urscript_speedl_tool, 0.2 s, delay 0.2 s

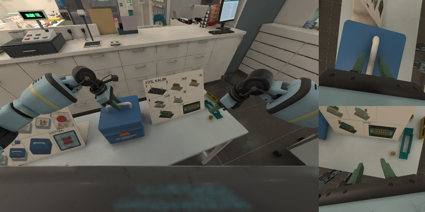R 282 402 362, -24 93 28, 76 0 65, 50. L -218 417 393, 37 92 10, 26 0 -97, 38. Base. Head 0 47. Camera 621, 0 73 68, 100 0 0

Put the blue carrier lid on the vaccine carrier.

speedl(in_tool([0.000, 0.000, 0.000, 0.00, 0.00, 0.00]), a=5) # right
rq_move(140) # right
speedl(in_tool([0.019, 0.055, -0.150, -0.01, -0.04, -0.01]), a=5) # left
rq_move(166) # left
set_base([0.000, 0.000, 0.00])
set_head([0.00, 0.00])
